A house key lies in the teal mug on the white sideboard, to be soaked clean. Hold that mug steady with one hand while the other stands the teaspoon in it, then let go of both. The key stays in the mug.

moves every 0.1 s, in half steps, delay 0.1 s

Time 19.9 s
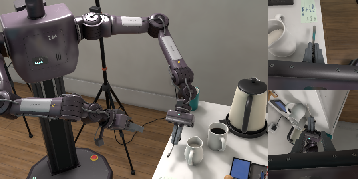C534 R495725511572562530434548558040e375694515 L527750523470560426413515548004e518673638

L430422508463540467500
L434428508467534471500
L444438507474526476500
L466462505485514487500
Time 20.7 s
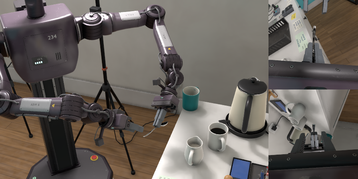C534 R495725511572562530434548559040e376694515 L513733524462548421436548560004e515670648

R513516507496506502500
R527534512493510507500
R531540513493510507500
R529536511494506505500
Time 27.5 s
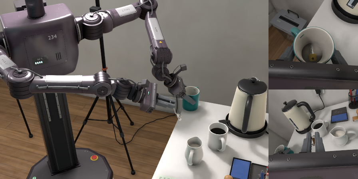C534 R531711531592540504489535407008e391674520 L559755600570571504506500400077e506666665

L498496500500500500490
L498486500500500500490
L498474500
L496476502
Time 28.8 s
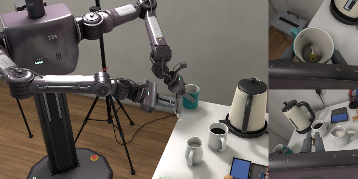C534 R531711531592540504489535407008e391674520 L558751597571571500501500400077e506665666

L476496430500544500500e495498509
L473496422500554498500e493496511
L470494414500560498500e500496504
L465496407500564500500e507500493
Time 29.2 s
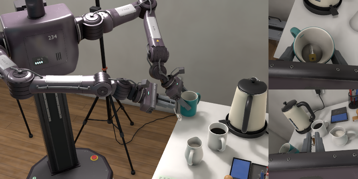C534 R531711531592540504489535407008e391674520 L554752580567571476466501406077e505664667

L463498403498566500500
L463500401498566500500
L461500403500568498500
L459500405500568498500
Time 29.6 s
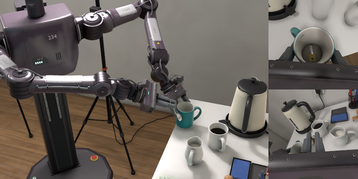C534 R531711530592540504489535407008e391674520 L546752559547571447425500434077e508665662

L460502409498566500500
L465504421498556500500
L470506436500544500500
L478506458500526500500
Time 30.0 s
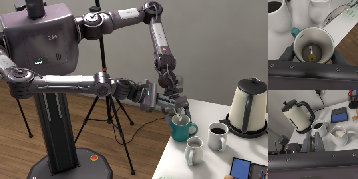C534 R531711530592540504489535407008e391674520 L539754540519571432403500474077e513669652

L487504473498510500500
L493502489
hold
L496502502502500500500
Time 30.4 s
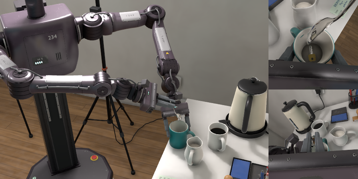C534 R530711531592540504489535407008e391674520 L537755534513570430402500482077e515670649

hold
hold
R496538502500502500500
R496580504500504500500
R498602504
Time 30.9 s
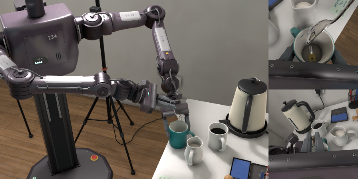C534 R530717531592540503488535407008e392679522 L537755534513570430402500482077e515670649

R498600502
R496578502502502498500
R496548502
R496524502500500500500
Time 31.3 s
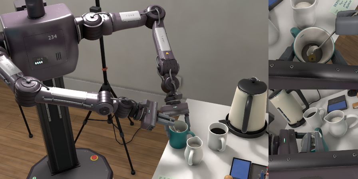C534 R531737531592539502487536407008e393689526 L537755534513570430402500482077e515670649

R496506502500500500520
R496500500
R496500500
hold
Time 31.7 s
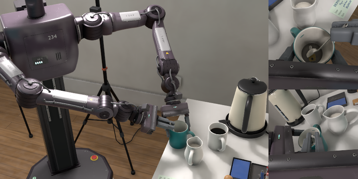C534 R531739531592539502487535407018e393690527 L537755534513570430402500482077e515670649

hold
hold
hold
hold
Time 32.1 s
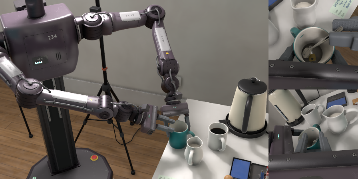C534 R531739531592539502487536407028e393690527 L537755534513570430402500482077e515670649

hold
hold
R496498498
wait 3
R476484500
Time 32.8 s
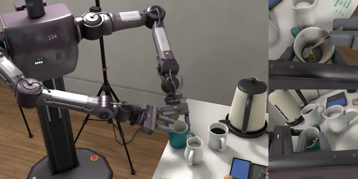C534 R531739531592539502487536407028e393690527 L537755534513570430402500482077e515670649

R452470500 L498500504
R436452498 L501496512
R432440500500498500540 L506492526500494500500
R432436502498498500540 L519486554500472500500
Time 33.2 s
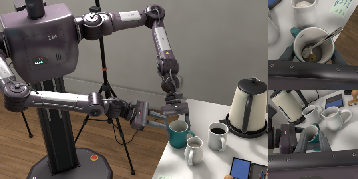C534 R518730530592539502487535407028e381685515 L537755537514571431402500480077e514669651

R440440503500500500540 L529480580500448498500
R460460504500500500540e472476480 L535482593498436498500
R480480502500500500540 L535490599498432500500
R492494499500500500540 L537494601500430500500e481494534
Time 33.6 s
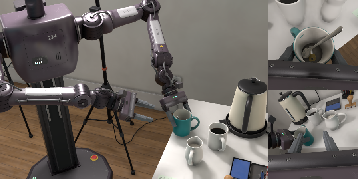C534 R509721531592540502487535407064e373679509 L545752557543570444421500439077e508665662

R498498498500500500540 L537496601500430500500e486500525
R498498502500498500540 L535496601500430500500e491498513
R496498502500500500536 L532500604500430500500e496504504
L527502600500434498500
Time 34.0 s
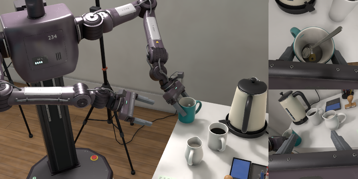C534 R510721530592540502487535407095e373679509 L552753577564571470457500410077e505664667

L524502592500440498500
L521504578502448500500
L518504563502458500500
L510506543500476500500
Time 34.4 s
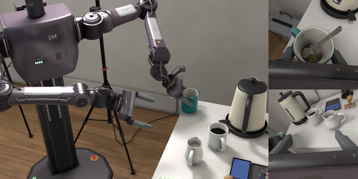C534 R509721530592540502486535407110e373679509 L558754597571571501502500400077e507666664

L505506528
L499502514
L499500506502500500500
hold
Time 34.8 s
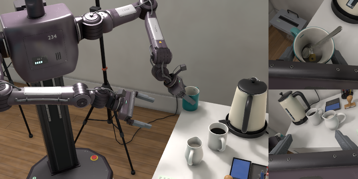C534 R509721530592540502487535407110e373679509 L559755600571571504506500400077e506666665

hold
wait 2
L498502502500500500518
hold
hold
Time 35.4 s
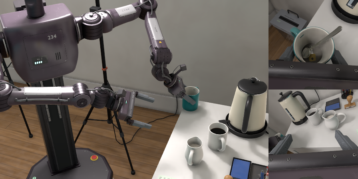C534 R509721530592540502487535407110e373679509 L559755601571571504506500400082e506666665

L500500500
hold
hold
L486486499500500500515
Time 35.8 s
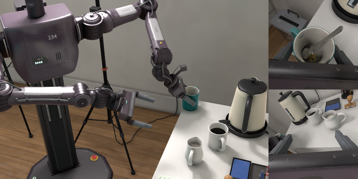C534 R509721530592540502487535407110e373679509 L559756600571571504506500400095e506666665

L470468499
L458450498
L452440498
L454440500
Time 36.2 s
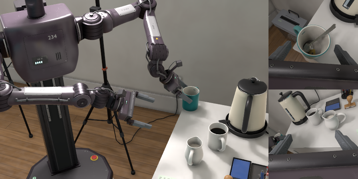C534 R509721530592540502487535407110e373679509 L551746600570571504506500400110e505666667

L462444499
L472454501
L480470500e510478483
R498498502 L484480499e512456477
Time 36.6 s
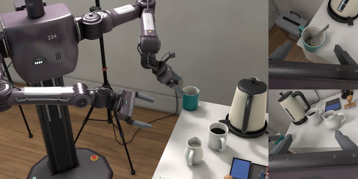C534 R509721530592540502487535407110e373679509 L545736600571571504506500400110e505664666

L484484499e510462479
L486482499e506464481
L486478501e504458480
L482478502e502456480
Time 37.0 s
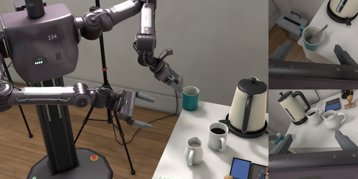C534 R509721530592540502487535407110e373679509 L542733600570571504506500400110e507654662

L482476500e502458476
L486480499e500466480
L492490499e501486490
Le502500496
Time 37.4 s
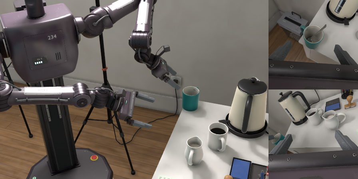C534 R509721530592540502487535407110e373679509 L540729599570571504506500400110e506646659

hold
hold
hold
hold
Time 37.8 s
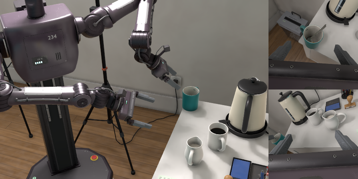C534 R509721531592540502487535407110e373679509 L540730599570571504506500400110e506646659

hold
hold
hold
hold
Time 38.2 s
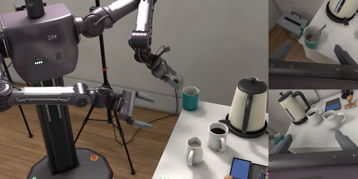C534 R509721530592540502487535407110e373679509 L540730599570571504506500400110e506646659

done
